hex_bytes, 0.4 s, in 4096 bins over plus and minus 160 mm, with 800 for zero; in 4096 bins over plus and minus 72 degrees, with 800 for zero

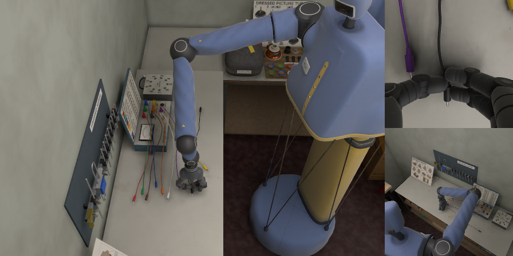R -31 1689 1007, 0 100 -1, 100 0 5, 0, tips 0 -14 158, 15 4 159, -15 12 160. Base. Camera 2503, -1 77 64, 100 2 0

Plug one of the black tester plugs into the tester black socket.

7FD80877F800800800FFB8007CA82480082781D800828818800800800
